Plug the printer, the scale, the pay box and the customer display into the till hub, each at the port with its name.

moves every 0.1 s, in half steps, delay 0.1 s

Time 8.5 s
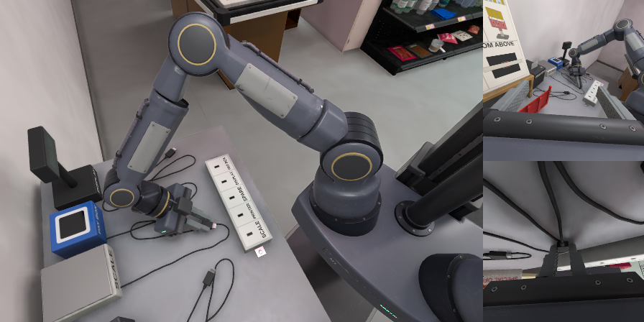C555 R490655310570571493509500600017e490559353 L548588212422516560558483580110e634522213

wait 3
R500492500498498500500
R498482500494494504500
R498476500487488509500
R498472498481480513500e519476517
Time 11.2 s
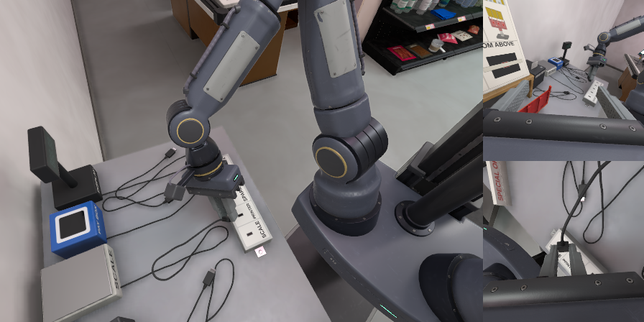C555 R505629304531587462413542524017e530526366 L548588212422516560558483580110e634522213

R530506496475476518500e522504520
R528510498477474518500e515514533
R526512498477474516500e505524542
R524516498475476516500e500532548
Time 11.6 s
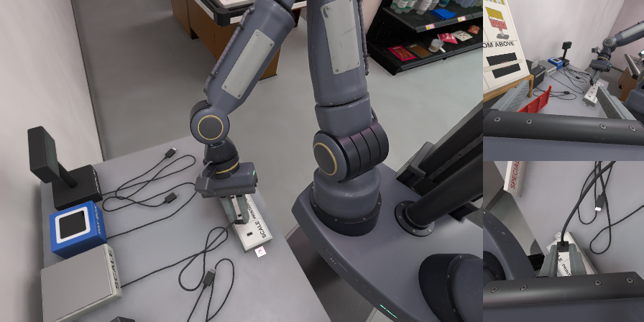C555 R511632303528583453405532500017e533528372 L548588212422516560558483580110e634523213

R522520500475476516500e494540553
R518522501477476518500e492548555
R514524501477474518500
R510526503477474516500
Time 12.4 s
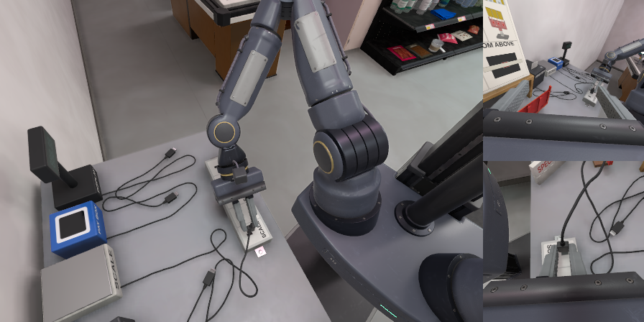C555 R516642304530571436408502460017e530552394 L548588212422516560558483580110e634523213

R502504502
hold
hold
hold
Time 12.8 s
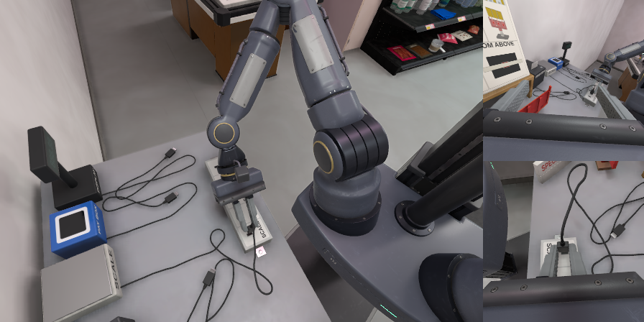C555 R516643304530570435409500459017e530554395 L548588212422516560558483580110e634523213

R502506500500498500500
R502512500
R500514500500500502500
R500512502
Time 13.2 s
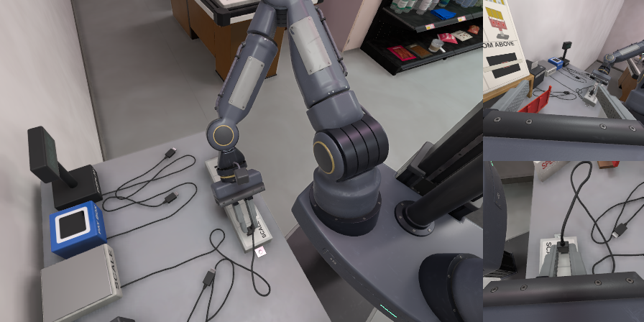C555 R516645304530570436409500458017e529555395 L548588212422516560558483580110e634523213

R502510502
R502510500
R502508500
R502506502
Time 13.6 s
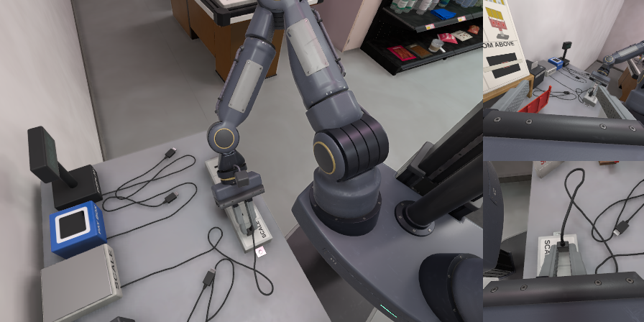C555 R516647304530570435409500458017e527557396 L548588212422516560558483580110e634523213

R502506502
hold
hold
R502510500
R502516500
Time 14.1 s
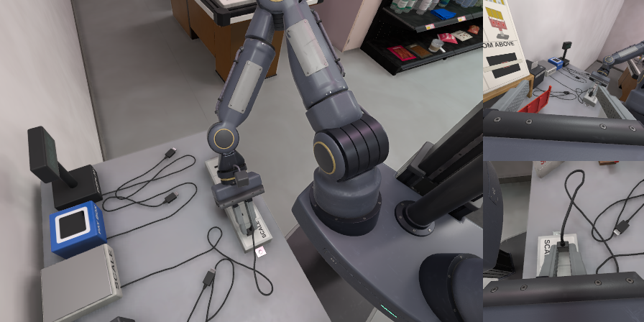C555 R516647304530570435409499458017e527558396 L548588212422516560558483580110e633523213

R502518500504500502500
R502518500
R502520500
hold
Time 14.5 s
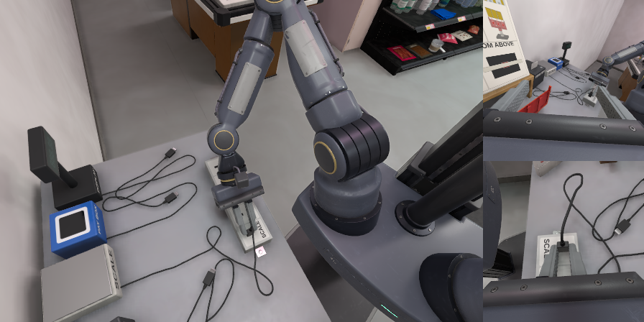C555 R516648304530570435409500458017e526559396 L548588212422516560558483580110e633522213

hold
R502514500
R502508500
R502502502504500502500
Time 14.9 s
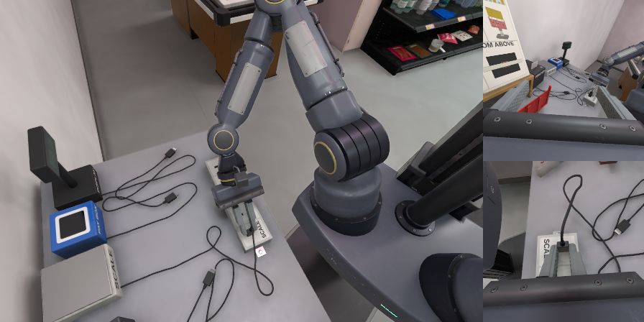C555 R516648304530570435409500458017e527558396 L548589212422516560558483580110e634523213

R502496502502500500500
R502494502
hold
hold
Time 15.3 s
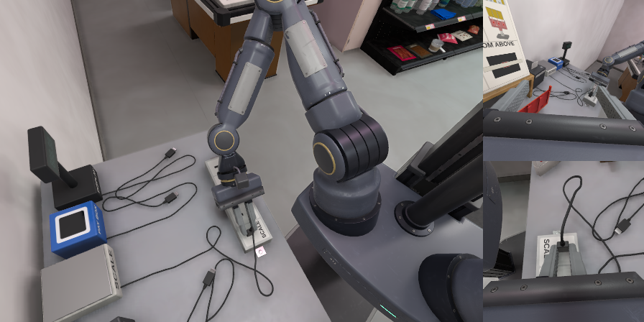C555 R516648304530571436409500458017e527557395 L548588212422516560558482580110e634523213

hold
R502494502498500500511
hold
hold
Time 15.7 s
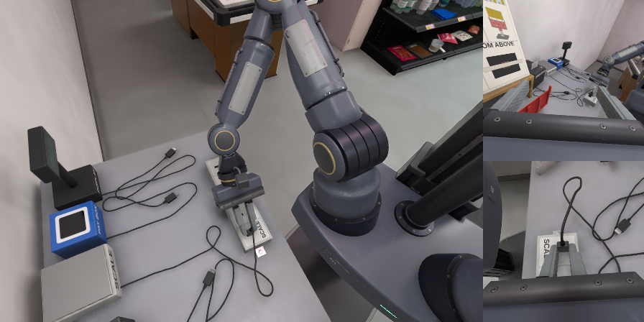C555 R516648304529571436409500458017e527557395 L548588212422516560558483580110e634523213

hold
hold
hold
hold
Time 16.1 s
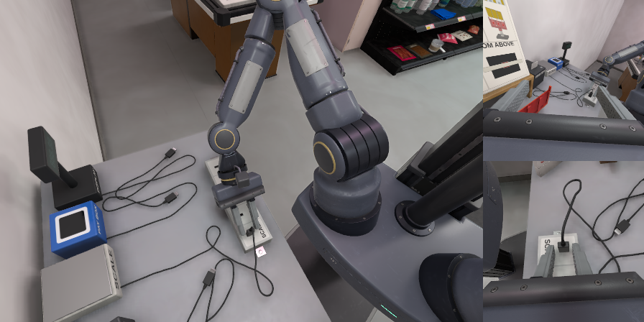C555 R516647304529571436409500458028e527557396 L548588212422516560558483580110e634523213

hold
hold
hold
R500500500
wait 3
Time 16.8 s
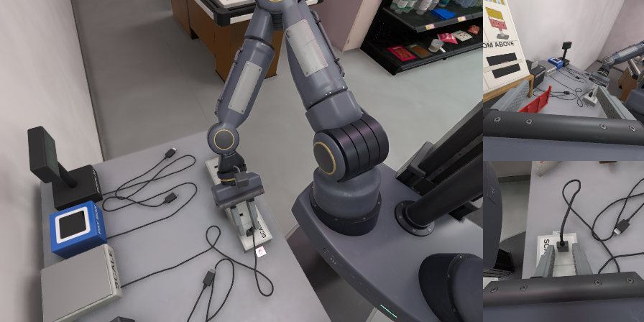C555 R516648304530570435409500458028e527557396 L548588212422516560558483580110e634523213

Re495488490
Re488470473
Re485458463
Re483458459
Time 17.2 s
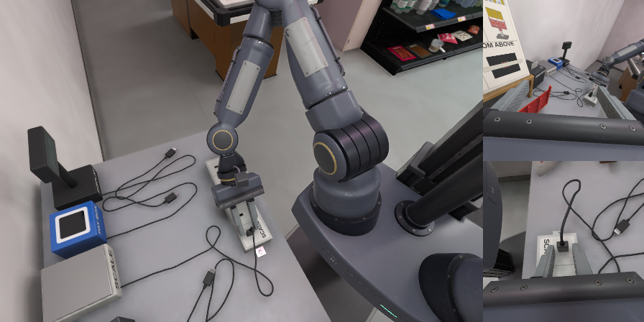C555 R516648304530570436409500458028e525551391 L548588212422516560558483580110e634523213

Re483462459
Re485464457
Re487468459
Re487470459
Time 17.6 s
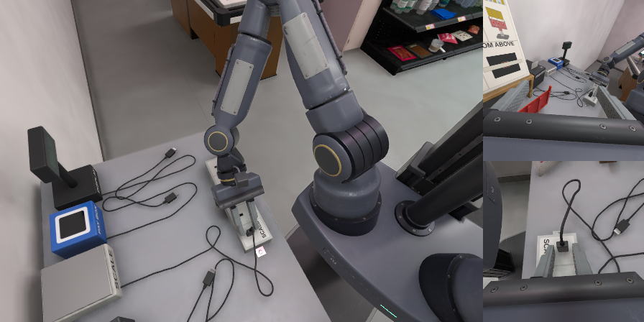C555 R516648304529571435409500458028e522543382 L548588212422516560558482580110e634523213

Re485472459
Re485476459
Re487476457
Re487480457
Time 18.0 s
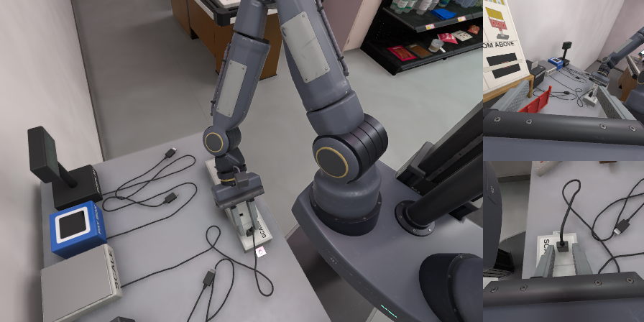C555 R516648304529570435409500458028e518537373 L548588212422516560558483580110e633522213

Re489482459
Re489484459
Re489486461
Re489486461
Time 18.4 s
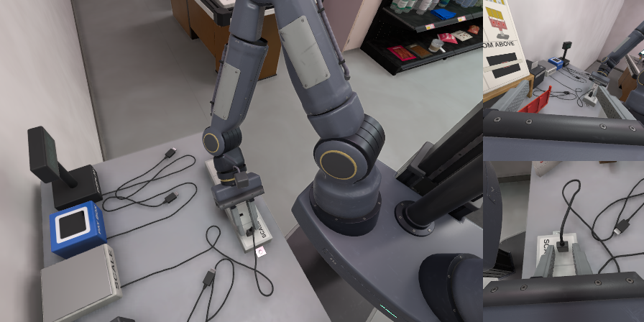C555 R516648304529570435409499458028e516533364 L548588212422516560558483580110e634522213

Re489488461
Re489490461
Re489492461
Re491492461
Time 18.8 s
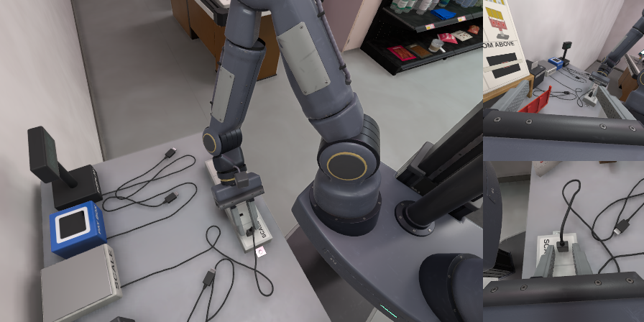C555 R516648304529570435409499458028e514531355 L548588212422516560558483580110e634522213

R500494506
R495484516
R488472529508502499500
R483462541522508498500
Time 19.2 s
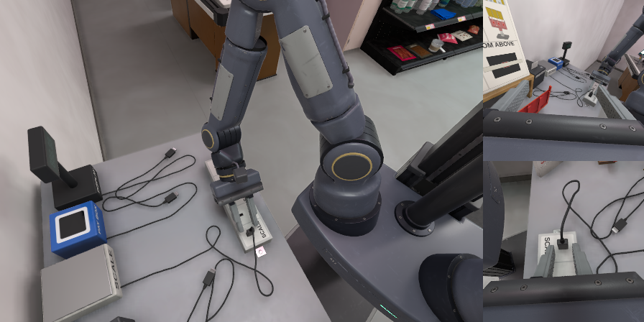C555 R514644307529572437409501459028e517527352 L548588212422516560558483580110e634522213

R480452550530512500500
R480446550534514499500
R480438548536516499500
R485436541534514499500
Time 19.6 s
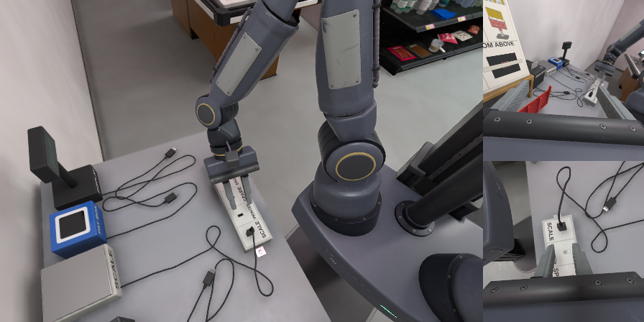C555 R510633318524585454405510470028e537516349 L548588212422516560558483580110e634522213

R484434525534514499500
R482436501534516499500
R480452475536516499500
R478474452536516499500
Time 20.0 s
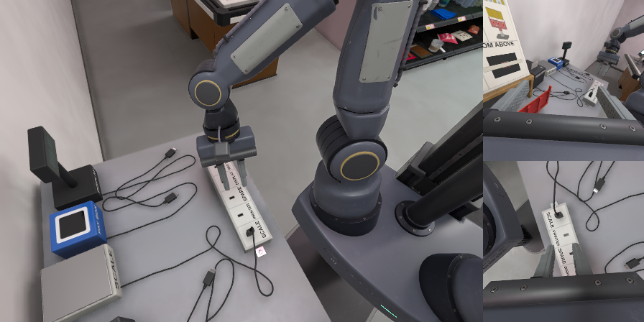C555 R506620319520595475403516484028e551513350 L548588212422516560558483580110e633523213

R477494438534516499500
R479502433534516499500
R479504429534516499500
R479504431534518499500
